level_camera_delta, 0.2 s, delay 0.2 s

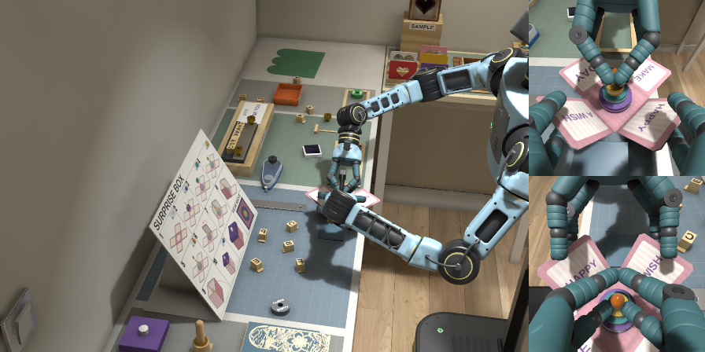R 213 1138 1566, -15 67 -73, -98 -2 18, 0, tips 19 -5 130, 19 8 131, -19 11 129, -19 -11 131. L 205 1140 1508, 14 57 81, 99 0 -17, 96, tips 19 56 131, 19 -56 131, -19 -56 131, -19 56 131. Base. Camera 1208, 0 57 82, 100 0 0

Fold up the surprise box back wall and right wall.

R501506499500500499500t500501499i500497499m500497500r500505498 L504488530500500500501t500500500i500500500m500500499r500500499 B500500500
